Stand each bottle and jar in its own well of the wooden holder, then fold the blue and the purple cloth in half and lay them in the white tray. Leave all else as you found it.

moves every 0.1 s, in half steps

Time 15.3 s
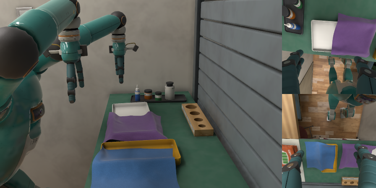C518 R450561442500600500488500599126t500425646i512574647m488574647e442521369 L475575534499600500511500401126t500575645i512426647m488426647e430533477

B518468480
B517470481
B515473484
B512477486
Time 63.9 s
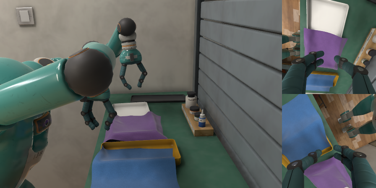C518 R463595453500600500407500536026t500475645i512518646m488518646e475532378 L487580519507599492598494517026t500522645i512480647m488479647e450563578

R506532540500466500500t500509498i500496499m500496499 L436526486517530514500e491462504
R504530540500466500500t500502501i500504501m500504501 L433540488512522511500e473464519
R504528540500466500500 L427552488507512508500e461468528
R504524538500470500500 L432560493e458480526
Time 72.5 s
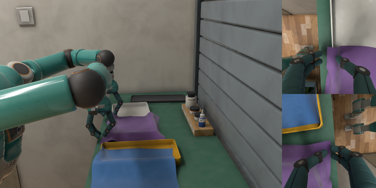C518 R459615477500600500400500502008t500487644i512512646m488512646e467548402 L460612523500600500600500498033t500526645i512476647m488476647e408561576

R502522500 L498530502
R500518500i500501500 L494526499
R500514500 L492522500
R500510500 L492516500
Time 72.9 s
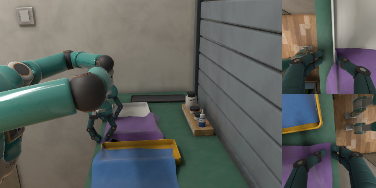C518 R459618477500600500400500502013t500485645i512514647m488514646e467550403 L460616523501600500600499498034t500526645i512476647m488476647e407562577

L494516501
hold
Lt500498501
hold
Rt500503500i500496500m500497500 Lt500500501i500501500m500501500
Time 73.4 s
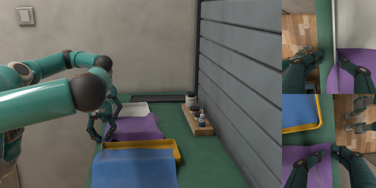C518 R459618477501600500400501502013t500485645i512514646m488514646e467550403 L460616523503600500600497498034t500527645i512476647m488476647e407562577

R502508500t500504500m500496500 L498510500t500496499i500504499m500504499
R504508499i500495500 L500506500t500501501i500504500m500504500
R504506499t500499500i500495500m500496500 L502506500t500497499i500503499m500502499
R504502499i500495500m500496500 L502504500t500493499i500505499m500504499
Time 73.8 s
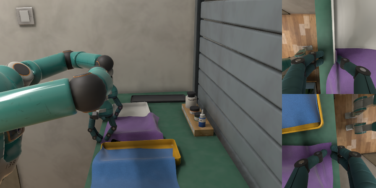C518 R460618477500600500400500502007t500487645i512511647m488510646e467550402 L460616523501600500600499498029t500525645i512479646m488479646e407562577

R506500499i500495500m500496500 L504506501t500496500i500503500m500503500
R506496499i500494499m500495500 L506504501t500497501
R506496501i500494500m500495500 L512500501t500499500i500501500m500501500
Ri500495500m500495500 L518496500t500493498i500506498m500506498
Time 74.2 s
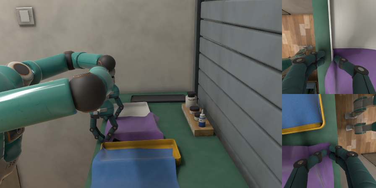C518 R461617477500600500400500502002t500486645i512505647m488505647e467550402 L462616523500600500600500498023t500521645i512482646m488482646e409563576

R502498500i500495500m500495500 L516488499t500501500i500501500m500500501
Rt500501500i500498499m500499499 L506480499t500496500i500503500m500503500
Rt500508497i500495497m500495497 L500476500t500501502i500499501m500499501
Rt500514495i500491495m500492495 L498478502t500500501m500501500
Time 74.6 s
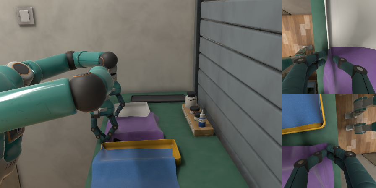C518 R461617477500600500400500502000t500489644i512500645m488501645e467550402 L463612523500600500600500498018t500519645i512484646m488484646e411563575

Rt500514494i500490495m500491495 L498484502t500495499i500505499m500505499
L496490499t500496500i500504500m500504500
Rt500509496m500493497 L494496499
Lt500497501i500503501m500503501
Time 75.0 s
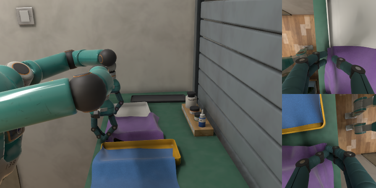C518 R461617477500600500400500502000t500492643i512498644m488499644e467550402 L463610523500600500600500498011t500515645i512488646m488487646e410562576

L496500501t500497501i500503501m500504501
Rm500493497 Lt500496500i500504500m500504500
L498500500t500495500i500505500m500505500
L498500500t500495500i500505500m500506500
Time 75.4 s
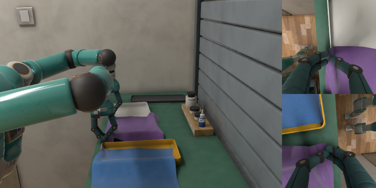C518 R461617477500600500400500502000t500492643i512499644m488499644e467550402 L462610523500600500600500498003t500512645i512491646m488491647e410562576

Rt500509496 L498498500t500495500i500505500
R500498500 L500496500t500495500i500505500m500505500
R500496500 L500494500t500495500i500505500m500506500
R500492500m500493497 L500492500t500495500i500505500
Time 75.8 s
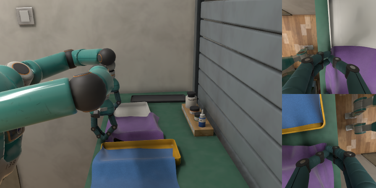C518 R461617477500600500400500502000t500492643i512499645m488499644e467550402 L462609523500600500600500498000t500506646i512496647m488497648e410561576

R500486500 L500486500i500502499m500502499
R500472500 L500478500t500492496i500507497m500507496
R500438500i500492496 L500468500t500486493i500511495m500512494
R498412500e491452496 L500462500t500483491i500514493m500515493
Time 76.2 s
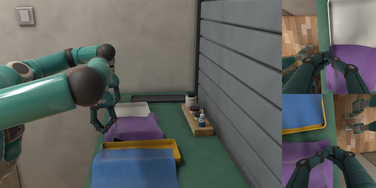C518 R461607477500600500400500502000t500492643i512498644m488498645e467546402 L462604523500600500600500498000t500504646i512498647m488498647e410560576

R498434500m500493496e492462500 L500474500
Rt500507497i500496498m500496498e496484499 Lt500501500i500498500m500497500
Rt500501500i500501500m500501500 Lt500502500m500497500
Rt500498501i500504501m500504501 Li500498500
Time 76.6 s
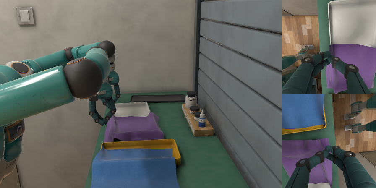C518 R461601477500600500400500502000t500492643i512499645m488499645e465541402 L462602523500600500600500498000t500505646i512497647m488497647e411559575

Rt500498501i500503501m500503501 L500498500
Ri500501500m500501500 Lt500499499i500501499m500501499
Lt500498499
Rt500505498i500496498m500496498
Rt500511495i500492496m500492496 Lt500498499i500501499m500502499
Rt500511495i500491496m500491496
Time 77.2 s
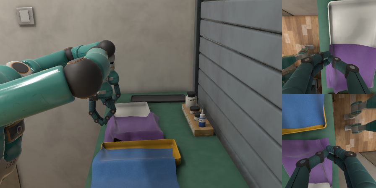C518 R461601477500600500400500502000t500491644i512501645m488501645e465541402 L462601523500600500600500498000t500505645i512496646m488496646e411559575

Rt500505498i500496499m500496499 Lt500498499
Rt500497501i500502501m500502501 Li500502499
Lt500498499
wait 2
Rt500501500
Rt500506498i500495498m500496498
Rt500511495i500491496m500491496
Ri500492496m500492496
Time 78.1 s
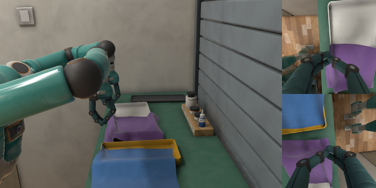C518 R461601477500600500400500502000t500493643i512500645m488500645e465541402 L462601523500600500600500498000t500505645i512496646m488496646e411559575

Rt500502499i500498499m500498499
Rt500497501i500502501m500502501
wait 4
Rt500502499i500499499m500499499
Rt500508497i500494497m500494497
Rt500512494i500491495m500491495
Rt500505498i500496498m500496498
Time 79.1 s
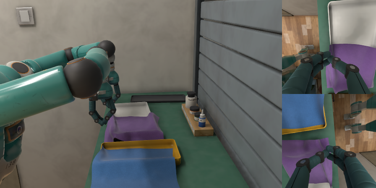C518 R461601477500600500400500502000t500493643i512500645m488500645e465541402 L462601523500600500600500498000t500505645i512496646m488496646e411559575

Rt500498501i500502501m500502501
Rt500497501i500502501m500502501
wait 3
Rt500502499i500498499m500498499
Rt500508497i500494497m500494497
Rt500512495i500491496m500491496
Rt500505498i500496498m500496498
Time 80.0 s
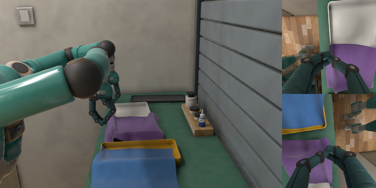C518 R461601477500600500400500502000t500493643i512500645m488500645e465541402 L462601523500600500600500498000t500505645i512496646m488496646e411559575

Rt500498501i500501501m500501501
Rt500497501
hold
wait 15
R498516498500498500500i500502500m500502500 L498500498t500499500i500501500m500501500
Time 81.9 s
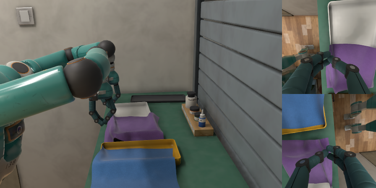C518 R461602477500600500400500502000t500491644i512501646m488501646e465541402 L462601523500600500600500498000t500505645i512496646m488496646e411559575

R495536493500496500500t500496501i500507501m500507501 Lt500506500i500494500m500494500
R494552489500494500500t500492501i500514501m500514501 L498500498t500514501i500486501m500486501
R495558487500492500500t500491501i500515501m500515501 L497500497t500516501i500487500m500487500
R496554491500494500500 L497500497t500513500i500487500m500487500
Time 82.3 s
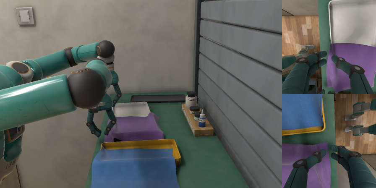C518 R460611475500600500400500498010t500484645i512511647m488511647e467547400 L461601523500600500600500498012t500515646i512487647m488487647e411559575

R499542496 L497500497t500507500i500492500
R500530498m500503500 Lm500495500
R498522498e500504498 L498500498
R498512498 L497500497
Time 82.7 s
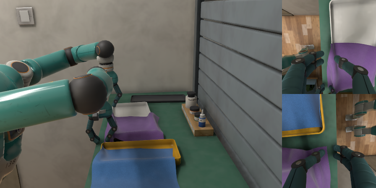C518 R459618474500600500400500497019t500481645i512517647m488518647e468550400 L461601522500600500600500498026t500522646i512479646m488479646e410558575

R495508495
R493508492i500501500 L497502497
R490508488
R489508483 L498498498
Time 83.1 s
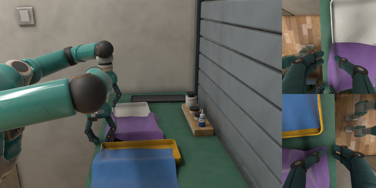C518 R458618473501600501400501496021t500479645i512517647m488518647e468549399 L460601522500600500600500498026t500522646i512479646m488479646e410558575

R488508481 L497500497
R488508481 L497500495
R488508481t500503500
R490508481
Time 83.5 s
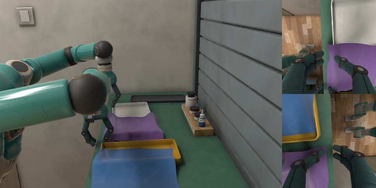C518 R456618470501600501400501496022t500479646i512518647m488518647e468549396 L460601521500600500600500498026t500522646i512479646m488479646e410558575

R489508483t500504500
R489508483
R489508483
R492498488t500505499
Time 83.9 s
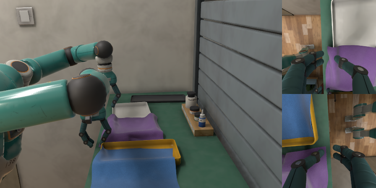C518 R455618468501600501400501496021t500480646i512518647m488518647e468549394 L460601521500600500600500498026t500522646i512479646m488479646e410558575

R497486493t500504499i500501500m500501500
R508464502500500502500
R519448508t500498500m500502500 L498500500
R524446513t500497500i500501500m500501500
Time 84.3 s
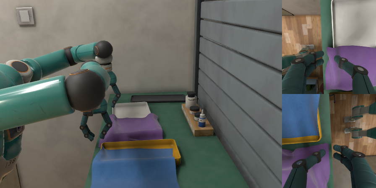C518 R457610468500600500400500496020t500482645i512519647m488519647e468546394 L459601521500600500600500498026t500522646i512479646m488479646e410558575

R522454513t500497500 L500500500
R512472509t500498500
hold
R500498500
hold
R500500500
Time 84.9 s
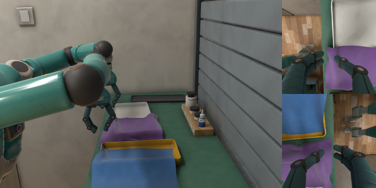C518 R459605470500600500400500496023t500480645i512519647m488519647e467543395 L459601521500600500600500498026t500522646i512479646m488479646e410558575

hold
R502502500
hold
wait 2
R502510502t500497500i500503500m500503500 L504510499499496496500t500508500i500492500m500492500
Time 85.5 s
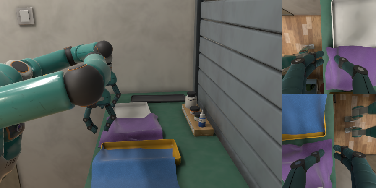C518 R460605470500600500400500496023t500480645i512519647m488519647e467543395 L459601521500600500600500498026t500522646i512479646m488479646e410558575

R502520502 L507518497500490492500t500510500i500490500m500490500
R503526503 L505524497500488492500
R503528503i500501500 L505528495502488492500
R503530503 L505532497501492494500
